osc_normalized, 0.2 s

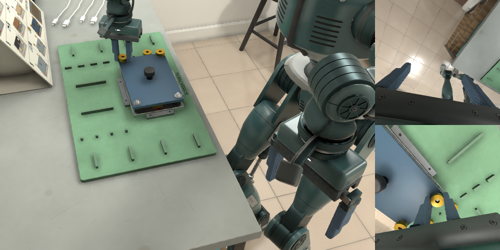R 370 -416 64, 0 0 -100, 70 -71 0, 25. L 489 343 319, 0 0 -100, 0 -100 0, 110. Base. Camera 864 553 842, -44 -57 -70, -81 58 3

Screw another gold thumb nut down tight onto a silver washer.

[0.000, 0.000, 0.000, 0.000, 0.000, -0.037, 1.00, 0.000, 0.000, 0.000, 0.000, 0.000, 0.000, -1.00, 0.000, 0.000, 0.000]
